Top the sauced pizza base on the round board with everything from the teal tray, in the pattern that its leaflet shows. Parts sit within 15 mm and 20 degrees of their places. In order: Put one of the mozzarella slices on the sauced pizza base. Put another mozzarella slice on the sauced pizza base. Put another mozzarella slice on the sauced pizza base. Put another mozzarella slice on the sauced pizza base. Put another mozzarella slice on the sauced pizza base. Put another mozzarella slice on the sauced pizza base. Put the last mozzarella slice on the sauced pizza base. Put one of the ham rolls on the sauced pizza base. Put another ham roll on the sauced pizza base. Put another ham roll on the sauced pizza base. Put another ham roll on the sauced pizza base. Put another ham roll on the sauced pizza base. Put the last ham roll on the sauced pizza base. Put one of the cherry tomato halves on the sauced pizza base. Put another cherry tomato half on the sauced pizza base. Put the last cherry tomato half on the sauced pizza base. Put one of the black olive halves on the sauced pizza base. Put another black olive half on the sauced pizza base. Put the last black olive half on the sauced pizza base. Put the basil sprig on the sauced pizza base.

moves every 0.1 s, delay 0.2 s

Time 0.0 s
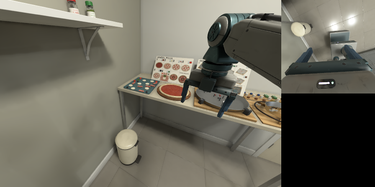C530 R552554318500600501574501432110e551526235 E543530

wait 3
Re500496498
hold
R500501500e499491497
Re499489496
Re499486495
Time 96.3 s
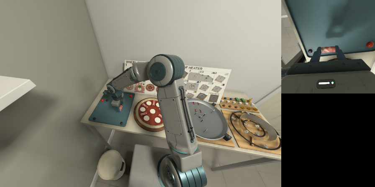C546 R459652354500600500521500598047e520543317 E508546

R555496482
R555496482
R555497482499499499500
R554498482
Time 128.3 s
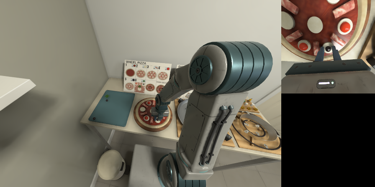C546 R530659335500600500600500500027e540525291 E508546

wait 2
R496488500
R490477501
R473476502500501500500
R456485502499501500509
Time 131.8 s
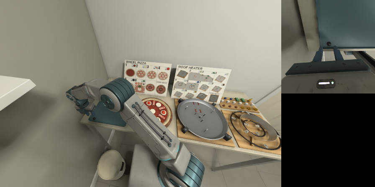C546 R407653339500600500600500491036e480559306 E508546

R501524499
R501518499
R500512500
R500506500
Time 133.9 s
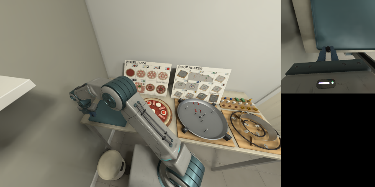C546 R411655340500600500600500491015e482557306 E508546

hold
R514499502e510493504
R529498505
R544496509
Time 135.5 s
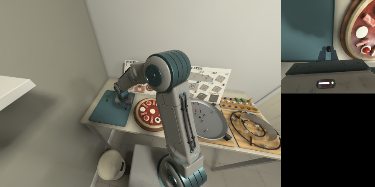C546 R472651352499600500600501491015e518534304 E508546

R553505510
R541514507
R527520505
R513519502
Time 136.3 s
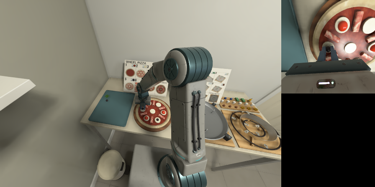C546 R502658358500600500600500491026e530534307 E508546

R500500500
hold
hold
R497488501
R491477503500499500500
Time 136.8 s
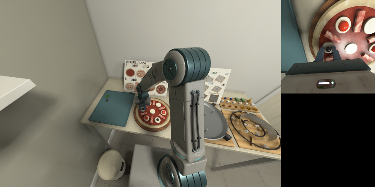C546 R502659358500600500600500491027e529534308 E508546

R475477508500497500500
R459485514500496500508
R450493518500496499500
R448497518500496500500
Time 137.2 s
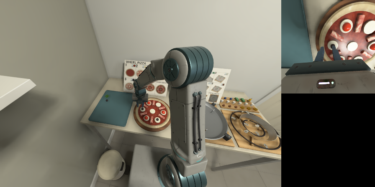C546 R495652360500600500600500494027e528533306 E508546

R449499517500496500500
R449501518500496500500
R448503518500495500500
R448504517500495501500
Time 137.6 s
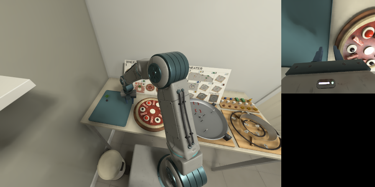C546 R476650367500600500600500499035e519539312 E508546

R449503517501496501500
R449503518501496500500
R449503518501496500500
R448504518500495500500
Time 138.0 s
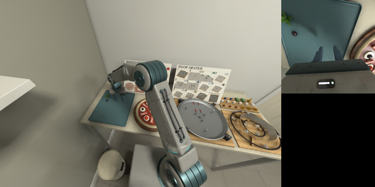C546 R452651374500600500600500506035e507549319 E508546

R449503517500495501500
R450503517500495501500
R458503514501496500500
R469503511501496500500
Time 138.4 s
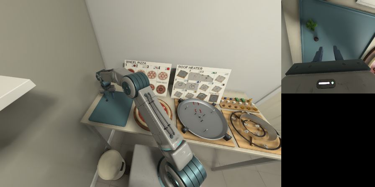C546 R431653381500600499599500513035e494565325 E508546

R484501506
hold
hold
R500499500
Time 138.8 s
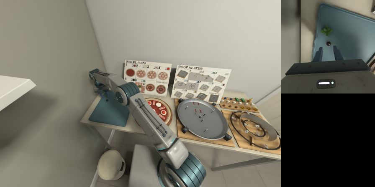C546 R420654385501600500599499517035e484581327 E508546

hold
hold
R501510500
R502520501
R502526501
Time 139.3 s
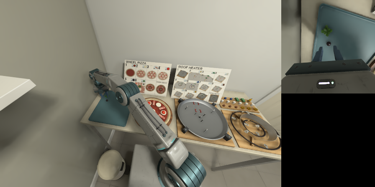C546 R420653385500600500599500517035e484581327 E508546

R501524500
R501518500
R501512500
hold
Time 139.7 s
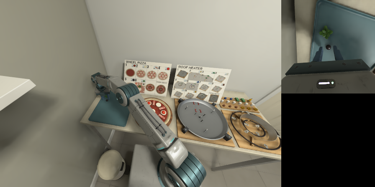C546 R420662385500600500599500517035e484584328 E508546

R500501500
hold
R500500500500500500481
hold
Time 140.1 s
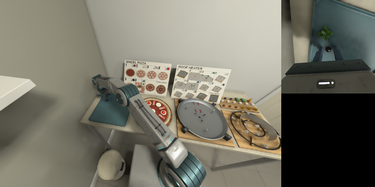C546 R420666385500600500599500517035e483585329 E508546

hold
hold
R500492499
R500479499
R504472499
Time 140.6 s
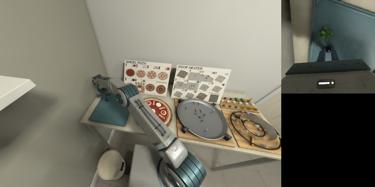C546 R420666385500600500599500517017e483585329 E508546

R510475499
R512483499
hold
R502498499
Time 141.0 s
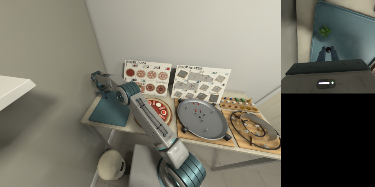C546 R422657385500600500599500517017e486579327 E508546

hold
hold
R513499498e513488502
R528499496e523474502
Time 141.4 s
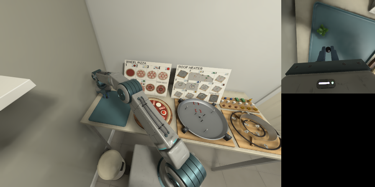C546 R424655385500600500599500517017e487576327 E508546

R543496495
R550496493
R554497492
R555497493
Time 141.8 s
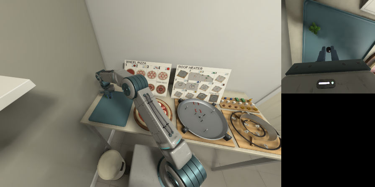C546 R434654384500600500599500517017e495567327 E508546

R555496493
R555496492
R555496492
R555497492499500500500
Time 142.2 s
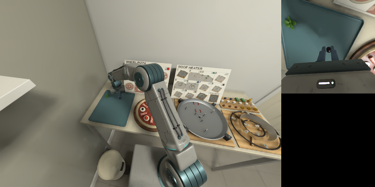C546 R453653381500600500599500517017e509553324 E508546

R554497493
R554497493
R554496492
R555497492500500500500
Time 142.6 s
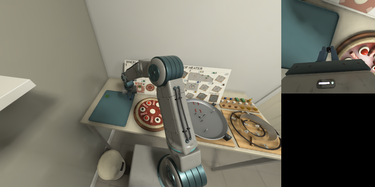C546 R476652378500600500599500517017e522544320 E508546

R555497493
R555497493
R554498492
R554499492
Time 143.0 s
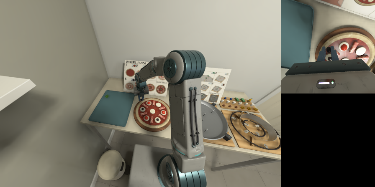C546 R502651375500600500599500517017e533538314 E508546

R554502492
R551506493
R539514494
R525520497
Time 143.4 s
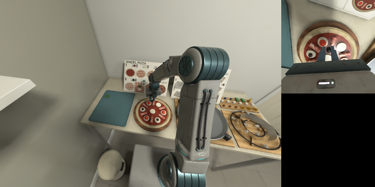C546 R524650372500600500599500517017e543534309 E508546

R512519498
R504514500500500500511
R500507500
hold
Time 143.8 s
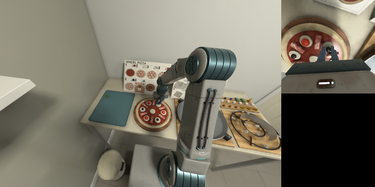C546 R536656371500600500599500517017e547535311 E508546

hold
hold
R497488500500498500500
R491477502501495500500
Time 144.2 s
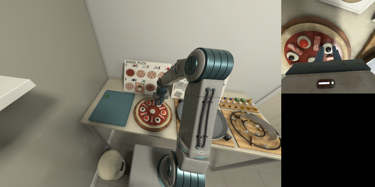C546 R536659371500600500599500517028e547536312 E508546

R476477506503490501500
R461485510503485501525
R452493513503483501500
R451496512503483501500
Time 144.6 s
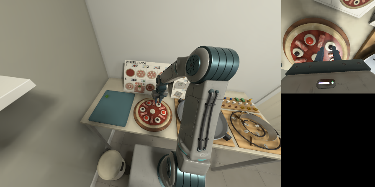C546 R532652372499600502597500524028e546534309 E508546

R451498511504483502500
R451500512504482502500
R451501512503482502500
R451501513503483503500
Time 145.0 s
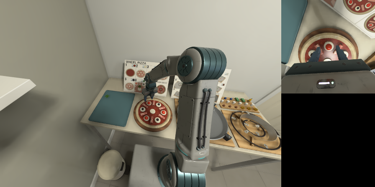C546 R512650376497600506588500547053e540535311 E508546

R452501512503483503500
R452502512503483503500
R452502512503483503500e490516518
R451502512503483504500
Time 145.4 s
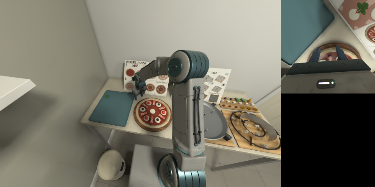C546 R491650381492599509574500568053e535540317 E508546

R452501512503483504500
R451501512502482504500
R451502512502482503500
R451502512502483504500
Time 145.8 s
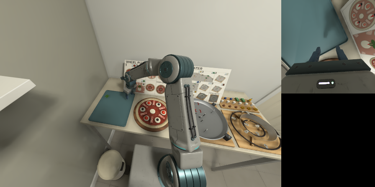C546 R474651385486599510557500582053e530547325 E508546

R451501512502483504500
R452501512502483504500
R451502512501483504500
R452502512501483504500
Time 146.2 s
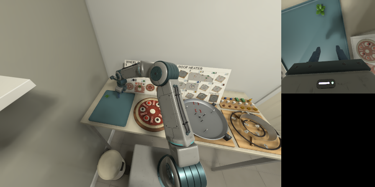C546 R451652391478597507532500595053e522558333 E508546

R451502512501483505500
R453501512501483505500
R459501510500483504500
R468501508500484504500
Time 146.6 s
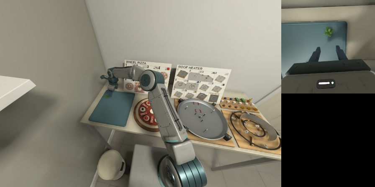C546 R433652395473596503510500599053e511573339 E508546

R483501505500490503500
hold
hold
hold
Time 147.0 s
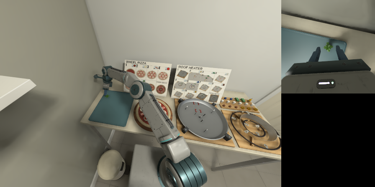C546 R417653398468594495486501599053e499589340 E508546

R500500500
hold
R500505499500498500500
R499514498500496500500
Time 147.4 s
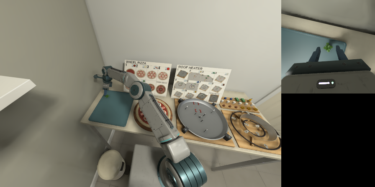C546 R417653398467594495486500599053e499589340 E508546

R499523497500495500500
R499526498500496500500
R500522500500497500500
R500515500
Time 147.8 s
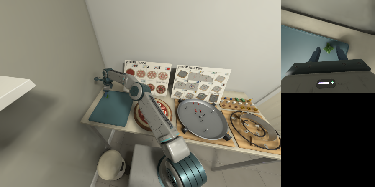C546 R416659398468594493480500598053e499592341 E508546

R500508500
R501503499
hold
hold
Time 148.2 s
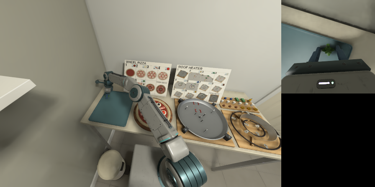C546 R416665398468594493478500598053e498596342 E508546

R500500500500500500479
hold
hold
hold
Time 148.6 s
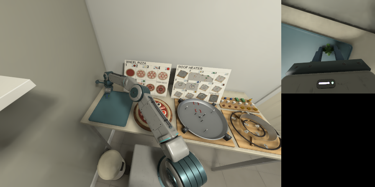C546 R416665398468594493478500598038e498596342 E508546

R500493500
R500480500
R504472499
R510474496
R511483496
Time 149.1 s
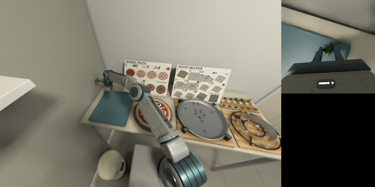C546 R416660398468594493478500598036e498594341 E508546

R506492497
hold
hold
hold
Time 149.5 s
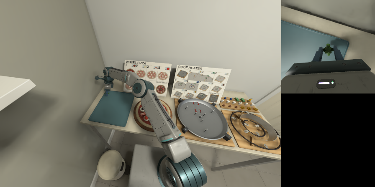C546 R419654396468594493479500598036e502587341 E508546

R512498495500508500500
R523498491500515500500
R534496487500519500500e539455495
R536497485500519500500
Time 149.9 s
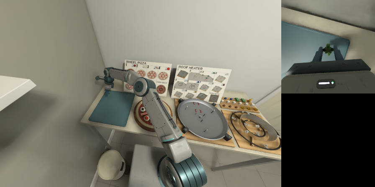C546 R423654395467594495486500599036e505584341 E508546

R537497484500519500500
R538497484500519500500
R538497484500520500500
R537498484499519499500
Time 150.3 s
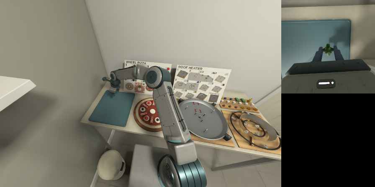C546 R437653389467594505513500599036e519566337 E508546

R537498485499519499500
R538498485500519500500
R538498485500519500500
R537497484500519499500
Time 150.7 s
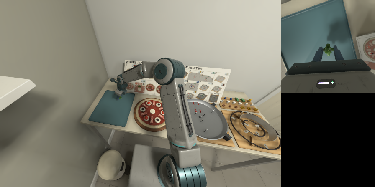C546 R453652383469594513540500592036e526551328 E508546

R536497484499519499500
R537498484500519500500
R538498485500519500500
R537498485500519499500
